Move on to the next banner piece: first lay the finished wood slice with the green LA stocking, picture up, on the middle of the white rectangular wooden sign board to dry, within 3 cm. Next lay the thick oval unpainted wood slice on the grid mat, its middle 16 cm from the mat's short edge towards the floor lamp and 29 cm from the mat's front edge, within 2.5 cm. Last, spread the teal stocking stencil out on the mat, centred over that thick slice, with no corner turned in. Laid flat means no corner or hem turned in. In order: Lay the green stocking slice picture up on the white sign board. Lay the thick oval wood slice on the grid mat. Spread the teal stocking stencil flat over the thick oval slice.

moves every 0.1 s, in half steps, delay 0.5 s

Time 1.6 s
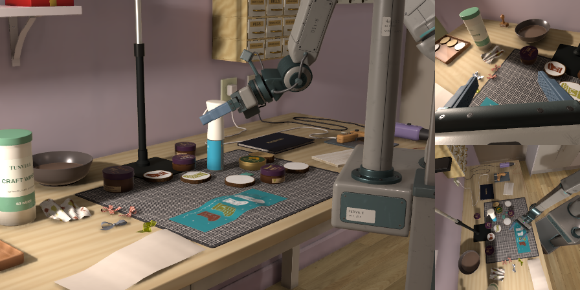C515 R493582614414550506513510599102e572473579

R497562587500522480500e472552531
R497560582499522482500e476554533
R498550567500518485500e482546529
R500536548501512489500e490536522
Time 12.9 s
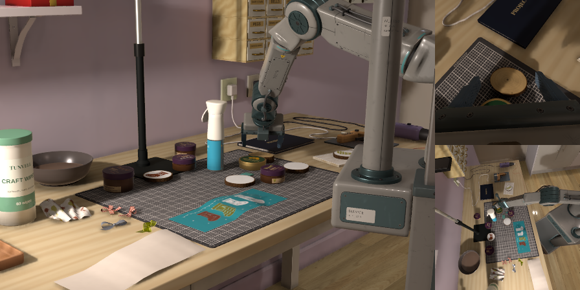C515 R534620707502574567600500496093e553518604

R500506500
hold
R500500500500500500497
R500498500500500500496
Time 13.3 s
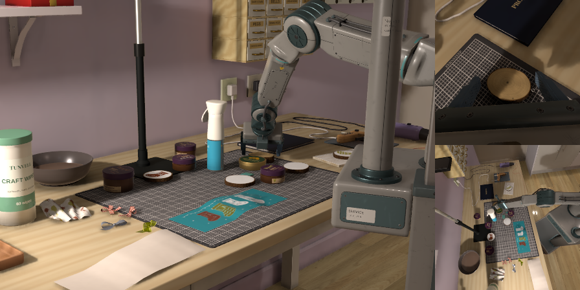C515 R534627709502574567600501496093e552525606

R500498500500500500497
hold
R503500499500500500497
hold
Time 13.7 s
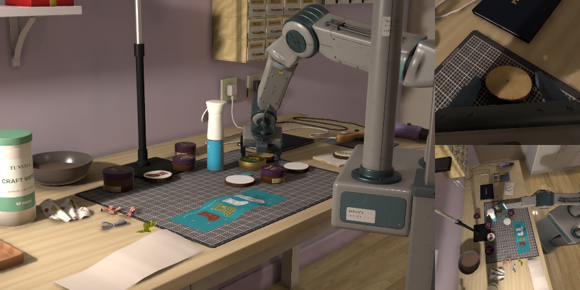C515 R534629709502574568600501496093e552527606

R500500500500500500497
hold
R500500500500500500497
hold
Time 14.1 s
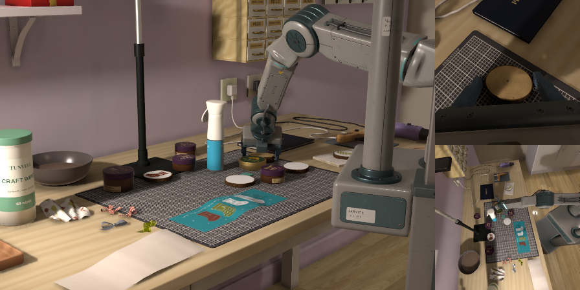C515 R533629710502574568600501496087e552527607

R500500500500500500497
hold
hold
hold
